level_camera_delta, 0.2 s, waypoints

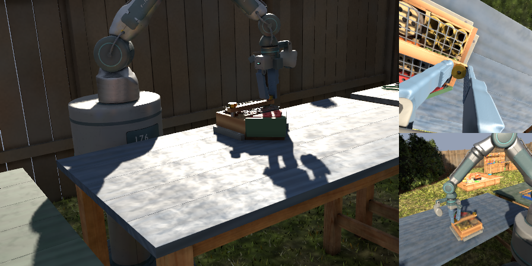R 244 317 1557, 3 100 2, 77 -4 63, 27. Base. Camera 1191, -1 28 96, 100 5 0

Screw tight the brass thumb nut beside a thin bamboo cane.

R503500494500562499473 B500500500
